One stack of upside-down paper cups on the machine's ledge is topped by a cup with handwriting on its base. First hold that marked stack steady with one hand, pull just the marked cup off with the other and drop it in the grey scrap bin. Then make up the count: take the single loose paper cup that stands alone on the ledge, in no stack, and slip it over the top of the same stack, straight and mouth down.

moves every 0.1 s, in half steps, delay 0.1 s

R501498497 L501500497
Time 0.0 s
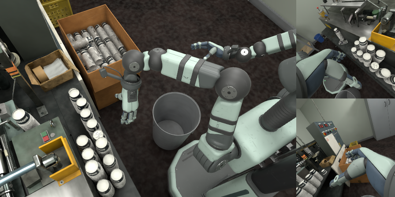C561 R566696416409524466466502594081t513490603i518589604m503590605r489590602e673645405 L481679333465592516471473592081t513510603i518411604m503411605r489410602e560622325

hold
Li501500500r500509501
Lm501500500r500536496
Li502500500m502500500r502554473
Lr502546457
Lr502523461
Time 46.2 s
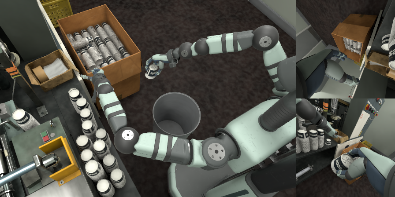C561 R517719403469589466422497563037t513517604i520566605m505566605r491536547e615644392 L433727405414528542450452428071t512503605i520419605m506419605r491466555e489689307

R567558492e518502517 L471470507520470494500e503536519
R567558492502500496500e518508524 L470472505519470492500e506532524
R568560494e515510523 L472472504521470491500e507528526
R567560492502498496500e511512521 L471474502519470492500e507524529
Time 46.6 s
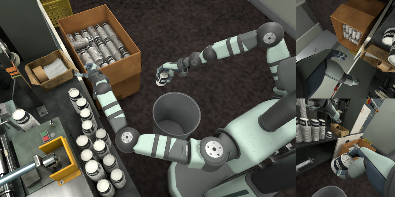C561 R534734402471590468422498563037t513517604i520566605m505566605r491536547e619644396 L424720406407529524467468411071t512503605i520419605m506419605r491466555e490696311

R566558491 L469474501518470491500e510518530
R565558494502500496500 L472476501518470491500e511514536
R565560494 L473476499518470491500e511508536
R567560492502500496500 L472476497517470489500e513504539
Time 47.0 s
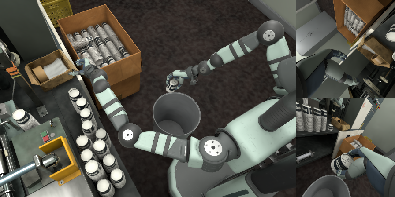C561 R547747400474591469422499563037t513517604i520566605m505566605r491536547e621648401 L417716406406534506487483402071t512503605i520419605m506419605r491466555e492699318

R564556492 L472476497517470489500e516500542
R559554492503500498500 L475478497517470489500e518496546
R556550495 L476480496515472490500
R552544495501500497500 L480484494513476491500
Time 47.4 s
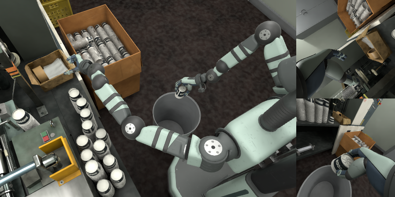C561 R559758399475592471422499563037t513517604i520566605m505566605r491536547e624654407 L411712405409541492506494400071t512503605i520419605m506419605r491466555e495698327

R540534495 L485484495510482493500
R530526495502498499500 L491488497507488496500
R519514497 L498492497503494498500
hold
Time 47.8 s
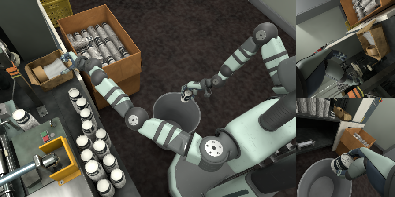C561 R567765398476593471422500562037t513517604i520566605m505566605r491536547e625659411 L408711404413547484518500402071t512503605i520419605m506419605r491466555e497694332

L502496496
L503496498
hold
hold
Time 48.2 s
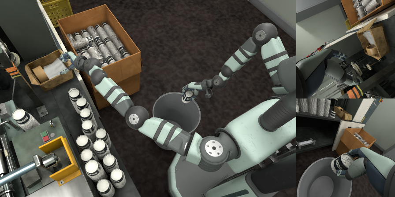C561 R567765398476593471422500562037t513517604i520566605m505566605r491536547e625659411 L407710404413547484518500402071t512503605i520419605m506419605r491466555e497694332

hold
L506498498
L508496497
hold
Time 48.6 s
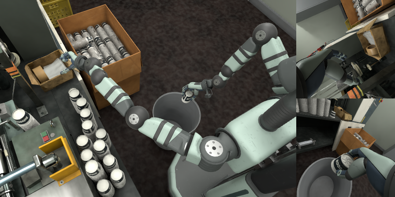C561 R567765398476593471422500562037t513517604i520566605m505566605r491536547e625659411 L408710404413547484518500402071t512503605i520419605m506419605r491466555e497695331

hold
hold
R502502499 L504500499
R502512499e498514501 L504510499e504510507
R502524499e500526500 L503522498e503524505
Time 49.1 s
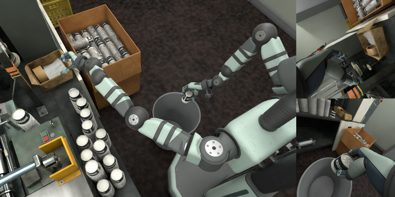C561 R567766398476593471422499562037t513517604i520566605m505566605r491536547e625660411 L408711404413547484518500402071t512503605i520419605m506419605r491466555e497696331

R503534501e500536500 L503534498e503536505
R503544501e498546501 L503542498e502540503
R502550499e498552504 L506550498e502546503
R502548499e498550504 L503546498e502546503
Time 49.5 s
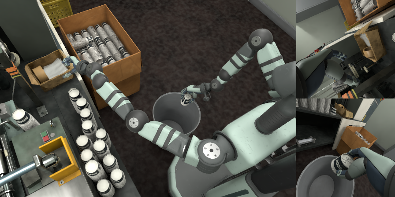C561 R567776398476593471422500562037t513517604i520566605m505566605r491536547e625670412 L408721404413547484518500402071t512503605i520419605m506419605r491466555e497705331

R502540499e498542501 L503538498e503540505
R502536499e500540500 L505536497e503536505
R502538499e500542500 L505536497e503538505
R503540501e500542500 L503538498e504540507
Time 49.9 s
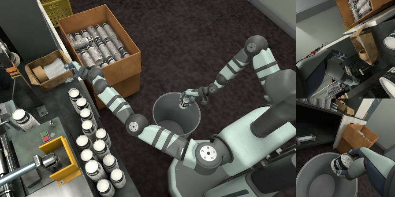C561 R567785398476593471422499562037t513517604i520566605m505566605r491536547e625679412 L408730404413547484518500402071t512503605i520419605m506419605r491466555e497714331

R503540501e500542500 L504538499e504540507
R502540499e500542500 L504538499e503540505
R502540499e500542500 L503538498e503540505
R502540499e500542500 L503540498e503542505
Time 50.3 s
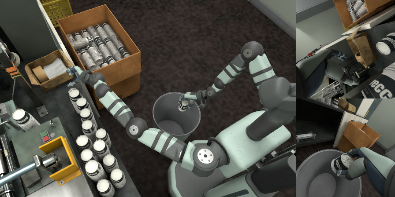C561 R567794398476593471422500562037t513517604i520566605m505566605r491536547e625688412 L408739404413547484518500402071t512503605i520419605m506419605r491466555e497723331

R502540499e500542500 L503540498e503542505
R500540500e500544500 L503540498e503542505
R500536500e502540499 L503534498e503538505
R502526499e502530496 L503524498e503532505
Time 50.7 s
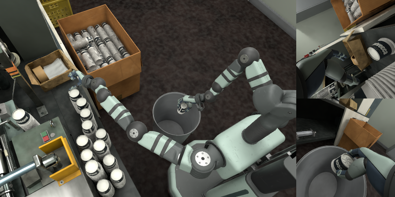C561 R567804398476593471422500562037t513517604i520566605m505566605r491536547e625697411 L408749404413547484518500402071t512503605i520419605m506419605r491466555e497732331

R502514499e501516497 L503510498
R503504501e500506500
Re499502503
L504500499
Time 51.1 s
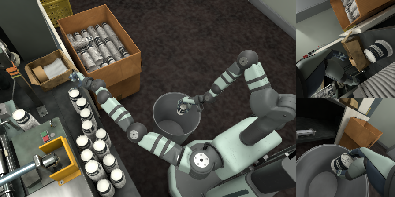C561 R567805398476593471422500562037t513517604i520566605m505566605r491536547e625699411 L408750404413547484518500402071t512503605i520419605m506419605r491466555e497734331

hold
hold
Rt500507499i499496500m500496499 L503520498t500497500i500504500m499504500
Rt501500500i500499500m500499500 L501544497500498500500t500498500i500502500m499502500
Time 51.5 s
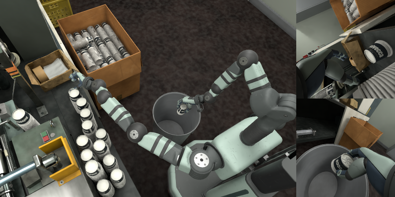C561 R567805398476593471422499562037t512517604i520566605m505566605r491536547e625699411 L408752404413547484518500402070t512502605i520420605m506420605r491466555e497735331

Rt500499500i500501500m500501500 L499556498t500491501i500505501m500505500r500500499
R503496501 L502554499t500499500i500501500m500501500r500500501
R512482504499502498500t500501500i500501500m500501500 L503550498t500497500i500503500m500502500r501500500
R522464512t500500499i500501500m500501500 L503544498t500491500i500506500m500505500r500500498
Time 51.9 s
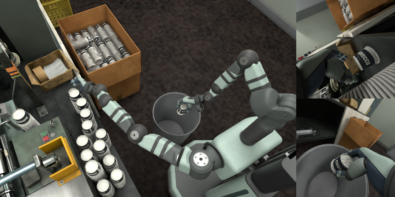C561 R568804398477593471422500563041t513514604i520568605m505568605r491536547e626697411 L407764404413547483519500402062t512498605i519424605m505423605r492466556e498741332

R531446518t500496500i500505500m500505500 L504538499t500502500i501500500m500500501r500500499
R537438521t500489500i500509500m500509500r500499504 L504534499t500503499i500498500m500499500r500500501
R539436523t500485500i499511499m500512499r500498505 L503520498i500496500m500497500
R535440520t500487500i500510499m500510499r500498506 Lr500500501
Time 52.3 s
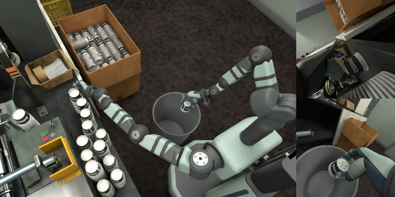C561 R575791403477593471422500563058t513505604i520576605m505576605r492535550e639686407 L407771404413547483519500402062t512498605i520424605m505424605r492466556e499744333

R530450516i500505500m500505500r500499504
R525462513r500499504
R514478507
Ri500499500
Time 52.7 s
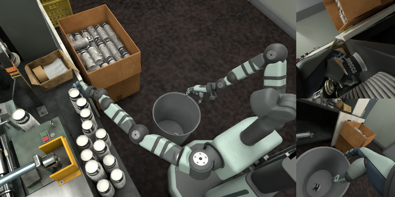C561 R580783405476593470422500563071t513498604i520581605m505581605r492533555e647679404 L407772404413547483519500402063t512499604i520423606m505423605r492466556e499744333

hold
hold
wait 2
Lt500495501i500503500m500503500
Lt500493501i500504500m500505500
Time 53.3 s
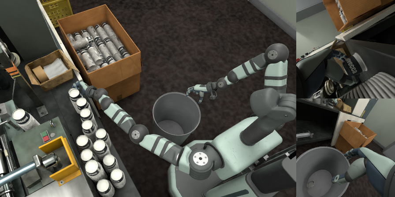C561 R580783406477593470422500563071t512497604i520580605m505581605r492533555e647679404 L407772404413547483519500402062t512498604i520423606m505423605r492466556e499744333

Lt500494500i500504500
Lt500496500i500504500m500505500
Lt500497500i500504500m500505500
Lt500496500i500504500m500505500
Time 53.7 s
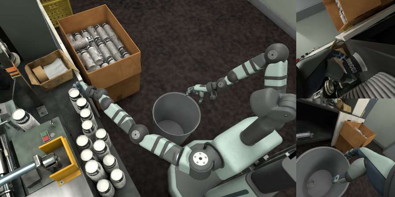C561 R580783406477593470422500563071t512497604i520580605m505581605r492533555e647679404 L407772404413547483519500402050t513492605i520428606m505430605r492466556e499744333

Li500504500m500505500
Lt500501500i500505500m500502500
Lm500500499
Lt500498500i500500499m500501500
Lt501493500m500502500r500500498
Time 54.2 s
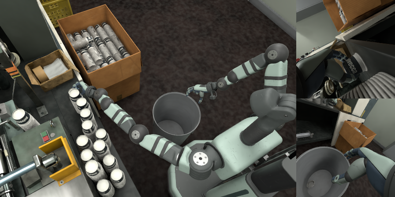C561 R580783406477593470422500563071t512497604i520580605m505581605r492533555e647679404 L407772404413547483519500402047t512493605i520433606m505432605r492466556e499744333

Li500499500
Lt500495499i500501500r500500497
Li500503500m500504499
Lr500500498
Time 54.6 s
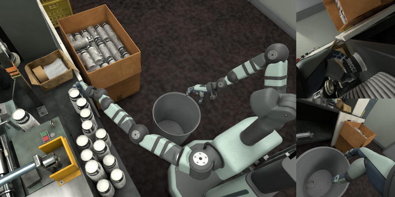C561 R580783406477593470422500563071t512497604i520580605m505581605r492533555e647679404 L407772404413547483519500402045t513489605i520431605m505432606r492466553e499744333

Lr500499498
Lt500496500
R502496499 L503494498
R502488499e501492502 L503486498e502490503
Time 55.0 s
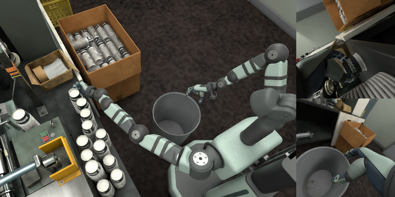C561 R580782406477593470422500563071t512497604i520580605m505581605r492533555e647679403 L407771404413547483519500402044t513490604i520433605m505433605r492465551e499744333

R502476499e499480503 L503474498e502476503
R502466499e498468504 L503462498e502464503
R502456499e498460501 L503454498e502458503
R502448499e502452496 L503446498e501454502
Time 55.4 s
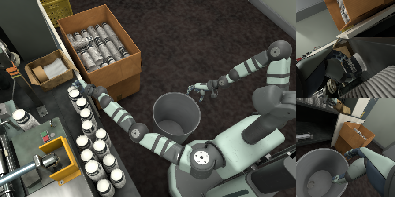C561 R580776405477593470422500563071t512497604i520580605m505581605r492533555e648672403 L407764404413547483519500402044t513489604i520433605m505434605r492465551e499737333

R502448499e502454496 L503448498e501454502
R502456499e500460500 L503454498e502456503
R500458500e498462501 L503456498e502458503
R501462502e497464502 L503458498e502460503
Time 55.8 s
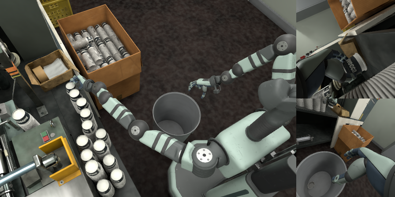C561 R580764406477593470422500563071t512497604i520580605m505581605r492533555e648662402 L407753404413547483519500402043t513489604i520433605m505434605r492465551e499727333

R502460499e498462501 L502458496e502462503
R502462499e497464502 L502460496e503462505
R502460499e498462501 L503458498e503460505
R503462501e498464504 L504460499e503460505
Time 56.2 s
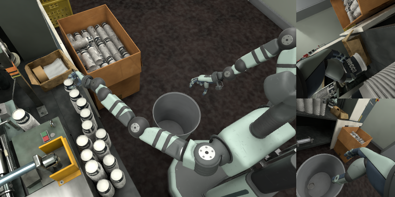C561 R580757405477593470422500563071t512497604i520580605m505581605r492533555e648654402 L407745404413547483519500402043t513489604i520433605m505434605r492465551e499719333

R502460499e498462504 L504460499e503458505
R502458499e499462503 L503458498e503458505
R502460499e498462501 L503456498e502460503
R502464499e498466504 L503460498e502462503
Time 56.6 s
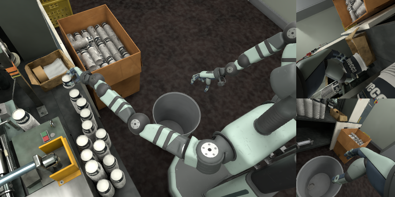C561 R580748405477593470422500563071t512497604i520580605m505581605r492533555e648645402 L407737404413547483519500402043t513489604i520433605m505434605r492465551e499710333

R502462499e498464504 L503460498e503462505
R502460499e498462504 L503460498e503460505
R502462499e496464505 L505462497e503460505
R502472499e492472510 L505470497e504462507
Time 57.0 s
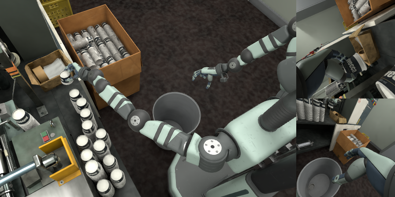C561 R580740405477593470422500563071t512497604i520580605m505581605r492533555e648637403 L407729404413547483519500402043t513489604i520433605m505434605r492465551e499702333

R503484501e494484509 L503482498e504476507
Re498496504
hold
hold
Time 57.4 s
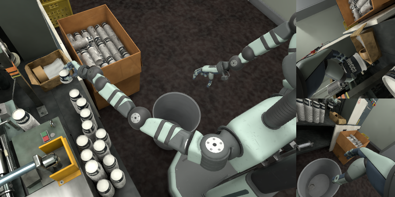C561 R580738406477593470422501563071t513497604i520580605m505581605r492533555e647635404 L407727404413547483519500402043t513489604i520433605m505434605r492465551e499699333

hold
hold
L515486483500496507500
R502498499 L529476467499490513500
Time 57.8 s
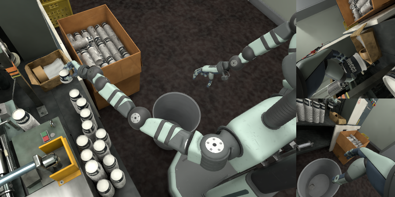C561 R580738406477593470422500563071t513497604i520580605m505581605r492533555e647635404 L408726403413545482520500402043t513489604i520433605m505434605r492465551e498701330

L540470448499482517500
L549464440499476520500e487538432
L561462432501474521500e492536436
L565460427503474519500e495524444
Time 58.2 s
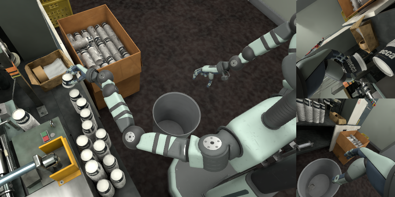C561 R580738406477593470422500563071t512497604i520580605m505581605r492533555e648635403 L420717388411531466537505407042t513489604i520433605m505434605r492465551e494710313

L566462421504474517500e492504448
L566468421504478514500t500496500m500503500e482476454
L558478431504482509500
L546484442503486505500
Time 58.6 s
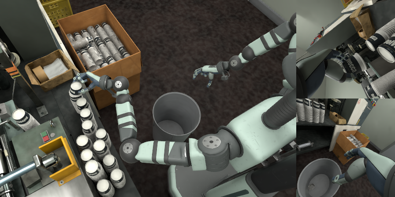C561 R580738405477593470422500563071t513497604i520580605m505581605r492533555e647635404 L432712373414526455549511413042t513489604i520433605m505434605r492465551e491706302

L540486448502490503500t500496500i500502500m500503499
L542488439503492501500
L547492426505492497500e491422446
L553502416505494492500
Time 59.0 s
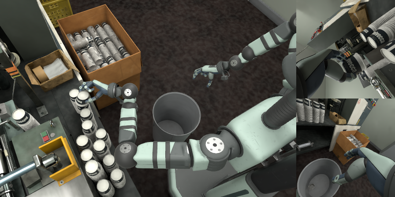C561 R580738406477593470422501563071t513497604i520580605m505581605r492533555e647635404 L441711360417528451554513417041t513489605i520434605m505435605r492465551e488691292

L556512406505498485500
L554518410501502480500
L549520418499506477500
L542518432498508478500
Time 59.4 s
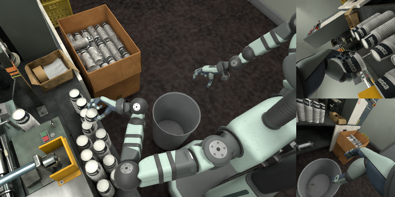C561 R580738405477593470422500563071t513497604i520580605m505581605r492533555e647635404 L454716339422542453553505416041t513488605i520434605m505435605r492465551e491688274

L533514448498508482500
L521508467497504488500
L509502485
hold
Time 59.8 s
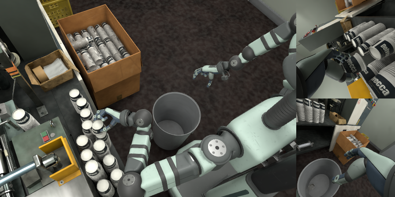C561 R580738406477593470422500563071t513497604i520580605m505581605r492533555e647635404 L457718333424547455551500414041t513488605i520434605m505435605r492465551e493689269

hold
L503498501
hold
hold
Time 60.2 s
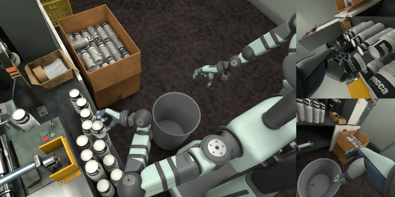C561 R580738406477593470422500563071t513497604i520580605m505581605r492533555e647635404 L457718333424547455551500414041t513488605i520434605m505435605r492465551e493689269

hold
hold
L501498502
hold
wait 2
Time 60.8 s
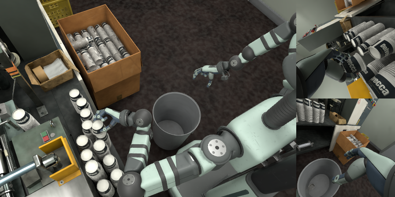C561 R580738406477593470422500563071t513497604i520580605m505581605r492533555e647635404 L457718333424547455551500414041t513488605i520434605m505435605r492465551e493689269

L502520499
L503540501
L504544502
L504540502
